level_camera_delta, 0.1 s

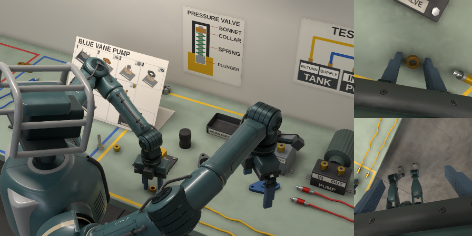R 183 961 966, 0 100 0, 29 0 -96, 110. L -100 1351 1357, 0 100 0, 96 0 -29, 40. Base. Camera 1363, -1 61 79, 100 1 0

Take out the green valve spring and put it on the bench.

R500500500 L500499500500500500500 B500500500
